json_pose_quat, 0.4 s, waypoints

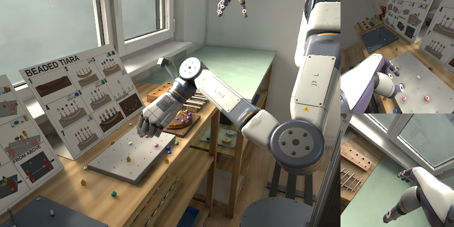R 431 -281 356, 0 0 -100, 100 0 0, 96, tips 15 -12 123, 21 106 124, 4 106 125, -13 107 122, -28 104 102. L 481 401 88, 41 -9 -91, -23 -97 0, 10, tips 15 -29 124, 16 -65 125, 6 -44 74, -10 -40 66, -22 -39 59. Base. Camera 113 969 475, 41 -80 -44, -89 -45 -1
{"right": {"position": [0.431, -0.281, 0.356], "rotation": [0.000, -0.707, -0.707, 0.000], "gripper": 0.096, "thumb": [0.015, -0.012, 0.123], "index": [0.021, 0.106, 0.124], "middle": [0.004, 0.106, 0.125], "ring": [-0.013, 0.107, 0.122], "little": [-0.028, 0.104, 0.102]}, "left": {"position": [0.481, 0.401, 0.088], "rotation": [0.024, 0.970, -0.111, 0.214], "gripper": 0.010, "thumb": [0.015, -0.029, 0.124], "index": [0.016, -0.065, 0.125], "middle": [0.006, -0.044, 0.074], "ring": [-0.010, -0.040, 0.066], "little": [-0.022, -0.039, 0.059]}, "base": [0.000, 0.000, 0.000]}

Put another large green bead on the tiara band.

{"left": {"position": [0.472, 0.384, 0.100], "rotation": [0.021, 0.983, -0.096, 0.153], "gripper": 0.011, "index": [0.015, -0.065, 0.125], "little": [-0.021, -0.040, 0.059]}}
